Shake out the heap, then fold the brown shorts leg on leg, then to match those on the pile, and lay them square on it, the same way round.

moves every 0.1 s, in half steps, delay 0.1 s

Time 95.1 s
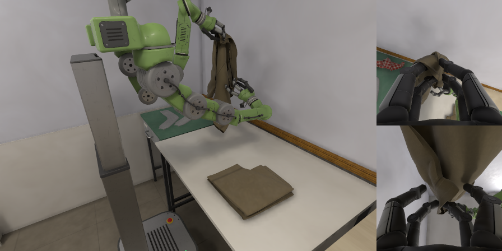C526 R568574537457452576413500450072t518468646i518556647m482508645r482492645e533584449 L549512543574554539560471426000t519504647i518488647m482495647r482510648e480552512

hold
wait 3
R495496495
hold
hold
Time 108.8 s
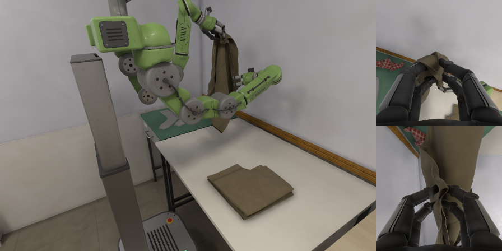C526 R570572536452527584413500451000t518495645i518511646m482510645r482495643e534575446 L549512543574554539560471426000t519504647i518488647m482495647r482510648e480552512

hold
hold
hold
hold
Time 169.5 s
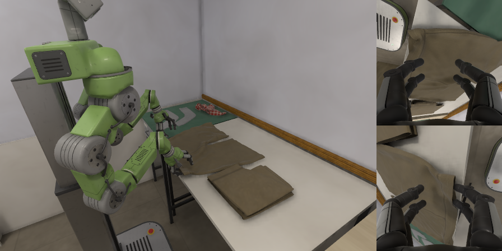C526 R488660456540584536423552463059t519463647i518537647m482537647r482463647e433612363 L464645525534594499557480580061t518539647i518462647m482461647r482539646e395619475

R481496490
R483496490
R487494492
R491492495500502500500
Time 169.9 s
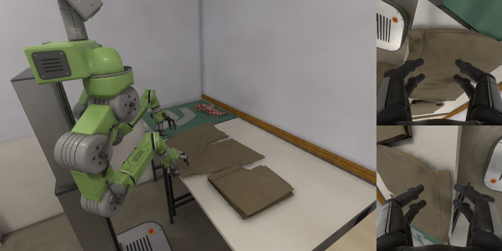C526 R484660453540584536423552463059t519463647i518537647m482537647r482463647e434610359 L464645525534594499557480580061t518539647i518462647m482461647r482539646e395619475

R497492494502510502500
R501490494507518505500
R503482494507522505500
R505476493507524505500
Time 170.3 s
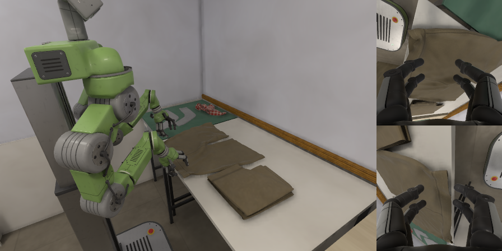C526 R483658452541584535420551470059t519463647i518537647m482537647r482463647e434609357 L464645525534594499557480580061t518539647i518462647m482461647r482539646e395619475

R507472491509526505500
R510470487509528507500
R512468484509528507500
R514466482507526505500
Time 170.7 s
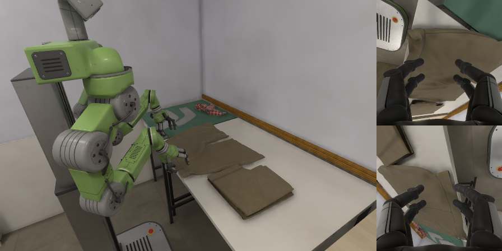C526 R485652450544584532413549490059t519463647i518537647m482537647r482463647e434608357 L464645525534594499557480580061t518539647i518462647m482461647r482539646e395619475

R514466482507528505500
R516466482509528507500
R518470482509528507500
R516474482509530507500
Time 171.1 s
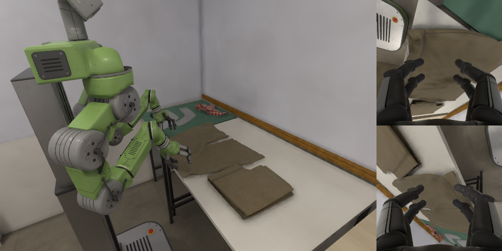C526 R489644446546585528411544511059t519463647i518537647m482537647r482463647e432607358 L464645525534594499557480580061t518539647i518462647m482461647r482539646e395619475

R518476480509532507500
R519478479509532507500
R521480479509532507500
R521480479509532507500
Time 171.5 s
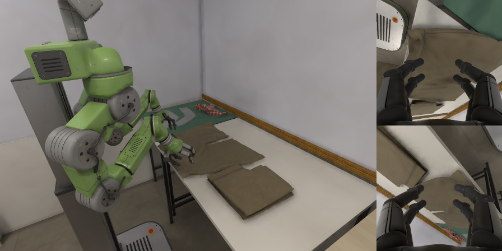C526 R493639441547585523414538535059t519463647i518537647m482537647r482463647e430607361 L464645525534594499557480580061t518539647i518462647m482461647r482539646e395619475

R523482479509534507500
R525482477509534507500
R527480476509532507500
R529480476509532507500
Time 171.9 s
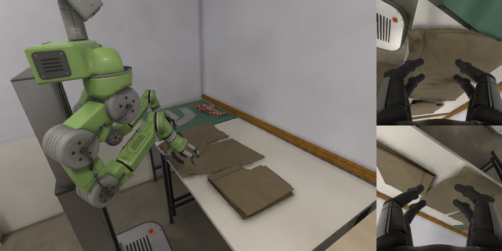C526 R497635437547586518423531556059t519463647i518537647m482537647r482463647e428606366 L464645525534594499557480580061t518539647i518462647m482461647r482539646e395619475

R531482474509532507500
R531484474509532507500
R533484474509532507500
R535482473509532507500
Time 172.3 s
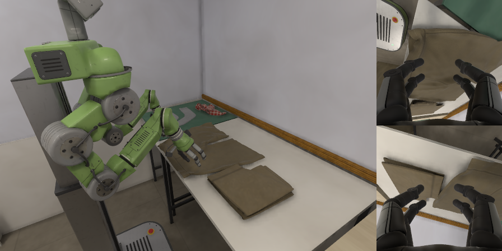C526 R505631431545588512440520577059t519463647i518537647m482537647r482463647e426605372 L464645525534594499557480580061t518539647i518462647m482461647r482539646e395619475

R535484473509532507500
R535486473509532507500
R537486471509530505500
R537486471509530505500
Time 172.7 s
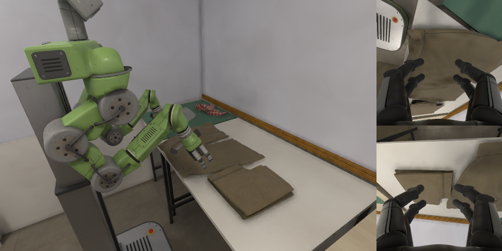C526 R513628425543590508459511591059t519463647i518537647m482537647r482463647e429604380 L464645525534594499557480580061t518539647i518462647m482461647r482539646e395619475

R537488473509530507500
R537488473509528507500
R537490471507528505500
R539490471507528505500
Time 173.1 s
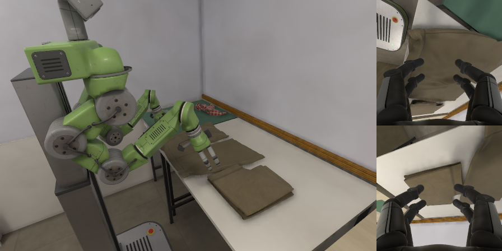C526 R521625419539592505480503598059t519463647i518537647m482537647r482463647e434601386 L464645525534594499557480580061t518539647i518462647m482461647r482539646e395619475

R500500500500500500500
hold
R488500504
hold
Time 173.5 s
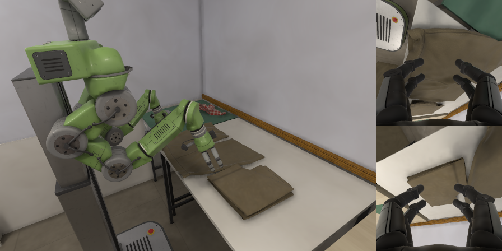C526 R523625417538592504486502599059t519463647i518537647m482537647r482463647e436601387 L464645525534594499557480580061t518539647i518462647m482461647r482539646e395619475

hold
Re496490499 Le498488496
Re500502500 Le496486497
hold
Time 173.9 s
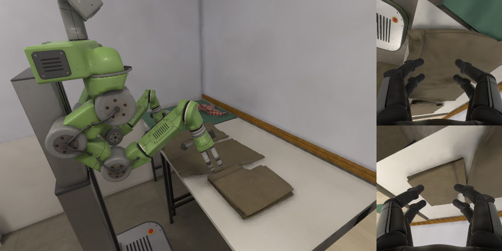C526 R523625417538592504486502599059t519463647i518537647m482537647r482463647e435600387 L464645525534594498557481580061t518539647i518462647m482461647r482539646e395618474

hold
R498498500
hold
hold
R529502494504510501500
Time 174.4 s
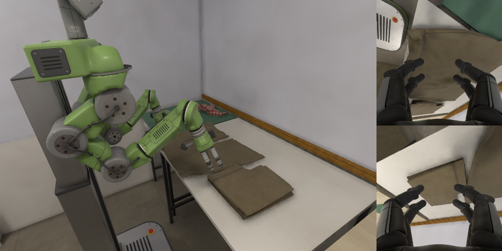C526 R523625417538592504485502599059t519463647i518537647m482537647r482463647e435601387 L464645525534594499557480580061t518539647i518462647m482461647r482539646e395617474

R500500500500500500500
R480496503
hold
hold
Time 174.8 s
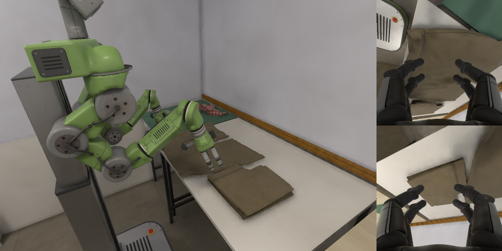C526 R523625417538592504485502599059t519463647i518537647m482537647r482463647e435601387 L464645525534594499557480580061t518539647i518462647m482461647r482539646e395617474

hold
R503500506
R526504531e540518515 Le500498500
R550508556
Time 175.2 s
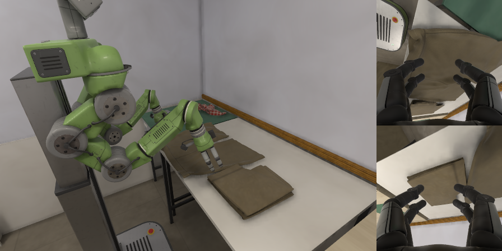C526 R523625418538592504485502599059t519463647i518537647m482537647r482463647e436601387 L464645525534594499557480580061t518539647i518462647m482461647r482539646e395617474

R559508553502506502500
R558504539504512501500
R554502527506516501500
R549500518508522503500
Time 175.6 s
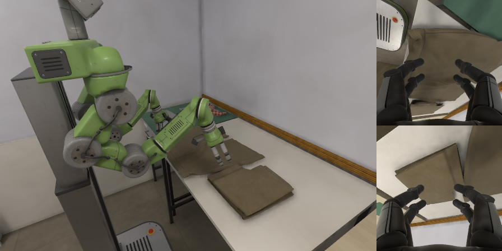C526 R535627428537593503490501599059t519463647i518537647m482537647r482463647e450602394 L464645525534594499557480580061t518539647i518462647m482461647r482539646e395617474

R548500510509524505500
R547500506509524505500
R546502498508526503500
R543502490508526503500
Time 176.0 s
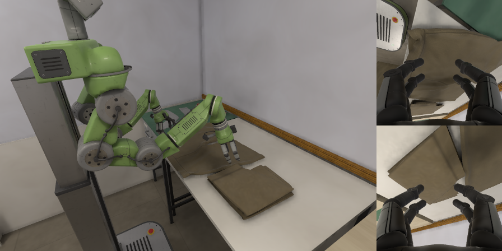C526 R546627431534594502507495600059t519463647i518537647m482537647r482463647e462599399 L464645525534594499557480580061t518539647i518462647m482461647r482539646e395617474

R540498479508524503500
R535498471506522503500
R519498477504514501500
R505498491
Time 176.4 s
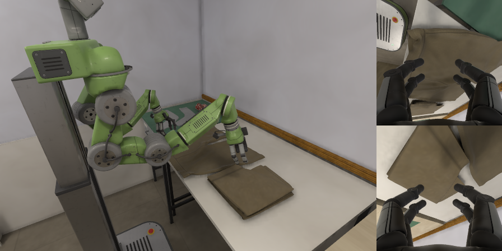C526 R556628428531595502526490596059t519463647i518537647m482537647r482463647e469596401 L464645525534594499557480580061t518539647i518462647m482461647r482539646e395617474

hold
Re509516505
Re506516503 Le500498500
hold
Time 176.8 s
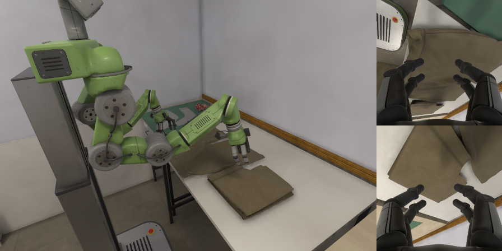C526 R556627427531595502528489595059t519463647i518537647m482537647r482463647e470597401 L464645525534594499557480580061t518539647i518462647m482461647r482539646e395617474

hold
hold
hold
hold
R496498499
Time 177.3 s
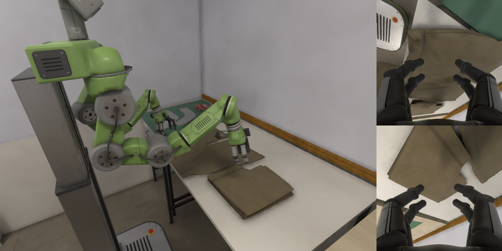C526 R556627427531595502528489595059t519463647i518537647m482537647r482463647e470598401 L464645525534594499557480580061t518539647i518462647m482461647r482539646e395617474

hold
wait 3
L500500498 B500500501
B501500502
L499498496500502500500 B501500503
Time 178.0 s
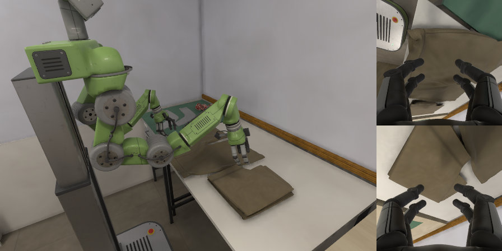C526 R556627427531595502528489596059t519463647i518537647m482537647r482463647e470598401 L464645525534594499557480580061t518539647i518462647m482461647r482539646e395617474

L501498496 B501500503
L501500496500502500500 B501499504
L503500494 B502499506
L503498492500502500500 B502499507
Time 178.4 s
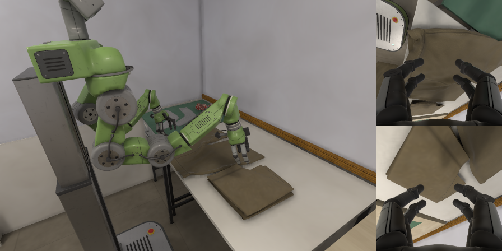C526 R557627429531595502527489596059t519463647i518537647m482537647r482463647e471598402 L464645525534594498557481580061t518539647i518462647m482461647r482539646e395617474

L503498494500504500500 B502500507
L505500493 B502499508
L505498491500504498500 B503499509
L505498489500504500500 B503499510
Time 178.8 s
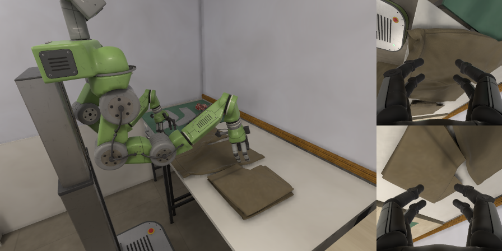C526 R557627431531595503525489596059t519463647i518537647m482537647r482463647e472598403 L464645525534594499557481580061t518539647i518462647m482461647r482539646e395617474

L507500489500504500500 B503499510
L509500489500504500500 B503499511
L508498487500506500500 B504499512
L506498487500506500500 B504499513
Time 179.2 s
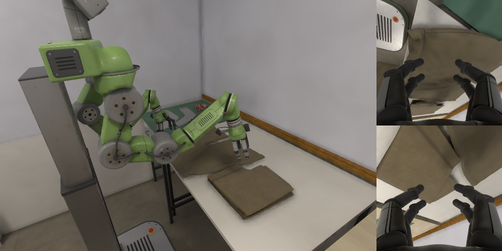C526 R559627437531595504521489597059t519463647i518537647m482537647r482463647e475598406 L464645525534594499557481580061t518539647i518462647m482461647r482539646e394617474

L508500487500506498500 B504499514
L510500487500506498500 B504499515
L510498485500506500500 B505498515
L510498485500506500500 B505498516
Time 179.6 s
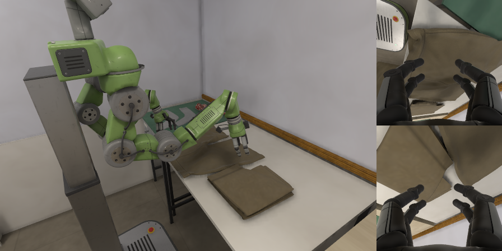C526 R560627443531595505518489598059t519463647i518537647m482537647r482463647e477598409 L464645525534594498557480580061t518539647i518462647m482461647r482539646e394617475

L510498485500506500500 B505499517
L512500482500506500500 B505499517
L512500482500508500500 B506498518
L512498482500508498500 B506498519
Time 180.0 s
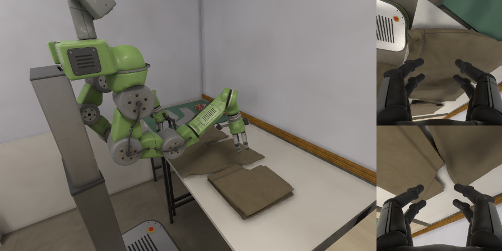C526 R561627452531595507512489599059t519463647i518537647m482537647r482463647e480598413 L464645525534594499557480580061t518539647i518462647m482461647r482539646e394617475

L512498482500508498500 B506498519
L514498480500508500500 B506498519
L513500478500508500500 B506498520
L513500478500508500500 B506499521
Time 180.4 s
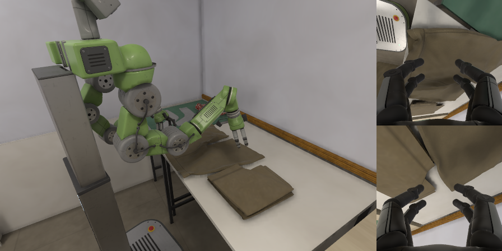C526 R562627461530595508507489599059t519463647i518537647m482537647r482463647e484598418 L464645525534594499557480580061t518539647i518462647m482461647r482539646e394617475

L514498480500508500500 B506499522
L514498480500508498500 B506498522
L513500478498510498500 B507498522
L515500476498510500500 B507498523
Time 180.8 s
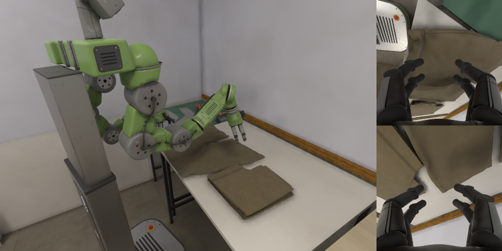C526 R562627472530595510501489599059t519463647i518537647m482537647r482463647e487598424 L464645525534594499557480580061t518539647i518462647m482461647r482539646e393617475

L517498478500510500500 B507498523
L515498478500510500500 B507498523
L515498478500510500500 B507498523
L515498478500508498500 B507497524
